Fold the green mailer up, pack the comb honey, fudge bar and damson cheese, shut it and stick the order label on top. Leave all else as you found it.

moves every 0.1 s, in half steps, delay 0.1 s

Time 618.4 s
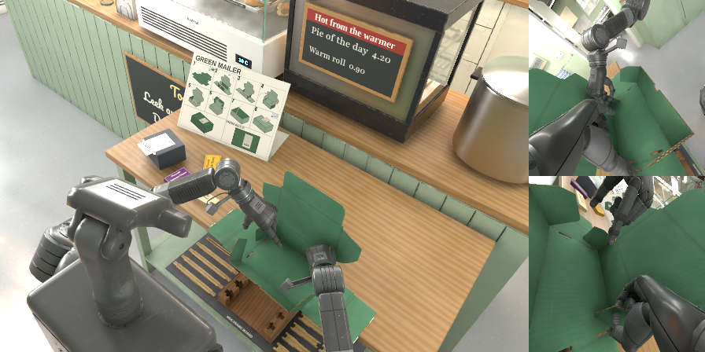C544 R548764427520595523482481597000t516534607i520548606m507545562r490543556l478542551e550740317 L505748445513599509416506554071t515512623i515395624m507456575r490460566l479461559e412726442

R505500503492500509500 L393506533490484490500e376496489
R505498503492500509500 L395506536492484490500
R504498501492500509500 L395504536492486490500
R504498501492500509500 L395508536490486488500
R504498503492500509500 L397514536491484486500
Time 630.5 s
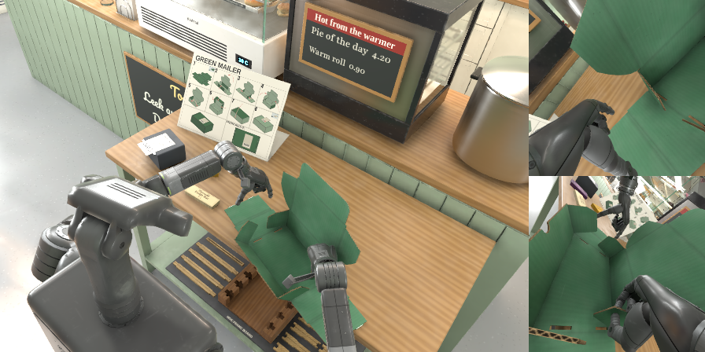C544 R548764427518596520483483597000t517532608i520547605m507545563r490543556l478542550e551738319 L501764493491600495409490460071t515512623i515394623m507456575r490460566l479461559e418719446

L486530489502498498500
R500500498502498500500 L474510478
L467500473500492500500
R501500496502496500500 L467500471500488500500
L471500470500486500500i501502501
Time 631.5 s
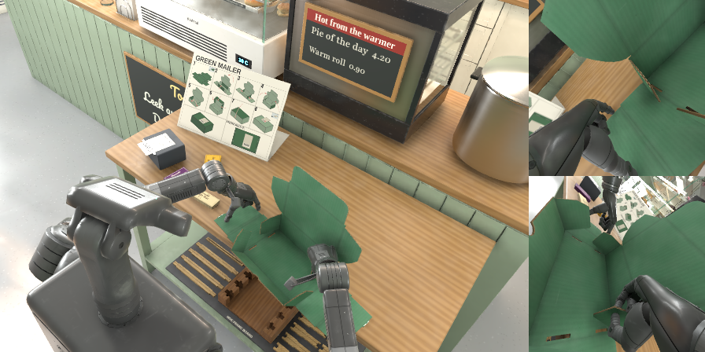C544 R548764427517596521479483596000t517532608i520547605m507545563r490543556l478542550e552738318 L491771483493600496415492447072t515512623i516393623m507456575r490460566l479461559e402727441

R501500496502498500500 L476500467500488502500i500505502
L478500469500488500500i500507502
R500500498500496500500 L481500472498490500500i500508503
L483500474498490502500i501508502
R503500496502498500500 L483500474498492502500i501508502
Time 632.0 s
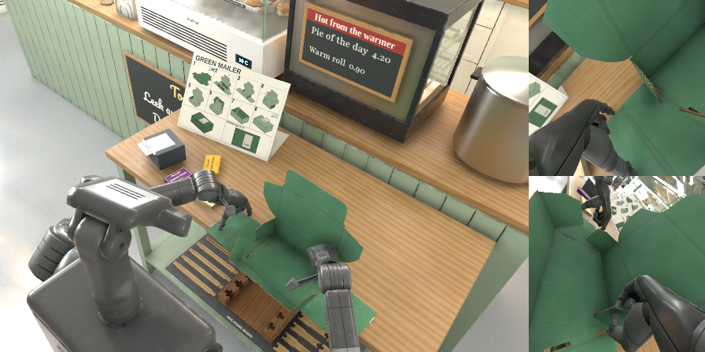C544 R548764427517596522476483596000t517532608i520547605m507545563r490543556l478542550e553737318 L486771476494600495421493439070t515512623i515397624m507456575r490460566l479461559e394728439

R501500496502498500500 L484498476500492502500
L491488486i500506501
R500500498 L501474496i500505501
L504458503i500503501
L502452500i500493499
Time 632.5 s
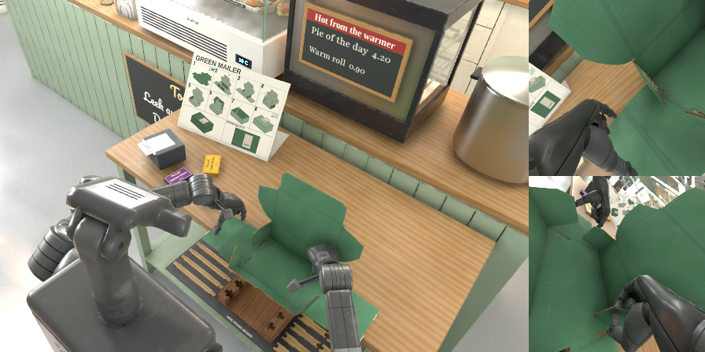C544 R548764426516596522475483595000t517532608i520547605m507545563r490543556l478542550e553737318 L483769472494600495425492434066t515512623i516405626m507456575r490460566l479461559e392729439

L500466498i500490498
Li500492498
Li500496499
hold
hold
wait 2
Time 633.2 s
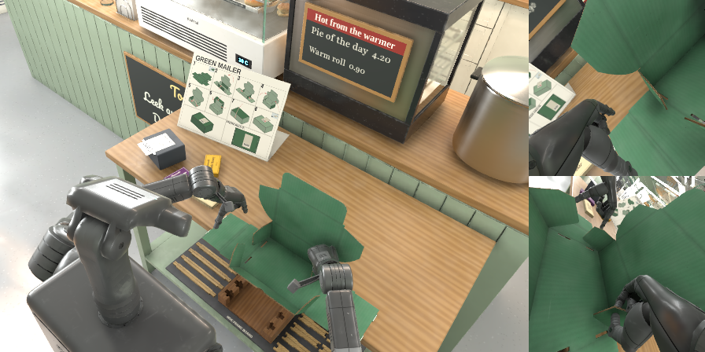C544 R548764426516596522475483595000t517533608i520547605m507545563r490543556l478542550e553737318 L483763472494600494425492435071t515512623i516396624m507456575r490460566l479461559e392727440

hold
hold
hold
hold
hold
Rt501515489i504483485
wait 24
R502498500499500504500 L487494491503514496500
R502498502497500505500 L475490485506528491500
R504496503495500505500 L467488481507536487500
R502498502493500505500 L468486479507538487500
R502496502495500505500 L469488481507538487500
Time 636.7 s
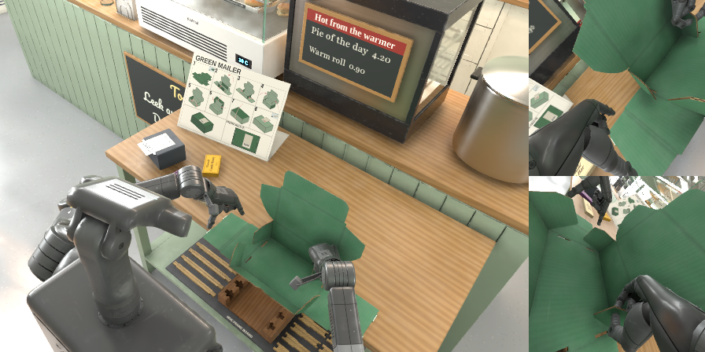C544 R549763427514597519475485596000t517533608i520547606m507545563r490543556l478542550e554736319 L479761469499600499413499450071t515512623i516396624m507456575r490460566l479461559e384725439

R504496503494500507500 L469488481507536487500
R504496503494500507500 L467490481505536487500
R502496502495500505500 L467488481505536487500
L467488481507538487500
R500498500 L469488481507538487500
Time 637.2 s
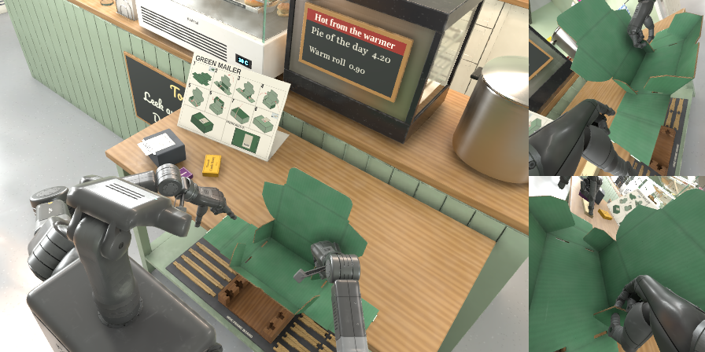C544 R549763427509599513476489596000t517533608i520547606m507545563r490543556l478542550e554734323 L471759465511599503403511481071t515512623i516396624m507456575r490460566l479461559e369718437

R500500498500500500500 L469490481507538487500
L467492483507536487500
L460500484507534485500
L455510489508532479500
L445532497508520473500
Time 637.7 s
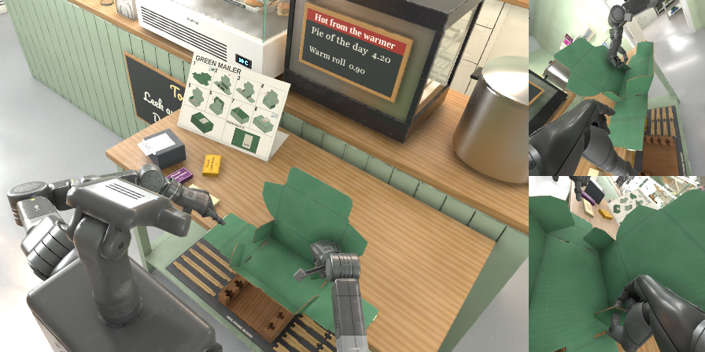C544 R549763428509599513476490596000t517533608i520547606m507545563r490543556l478542550e554734323 L462757461525597504404524513071t515512623i516396624m507456575r490460566l479461559e359711433

L439554508507506467500
L437572518505494464500
L440580523503486464500
L449588522501484465500
L464592517501488465500e534612425
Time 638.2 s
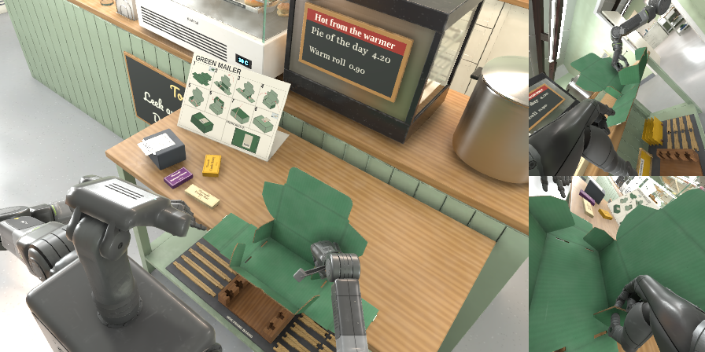C544 R549763427509599513476490596000t517533608i520547606m507545563r490543556l478542550e554734323 L448773465552585510415550514071t515512623i516396624m507456575r490460566l479461559e349718419

L497586505498494469500e556600448
L529568498499498475500e565578472
L555536493498500487500
L561510492
L542496494
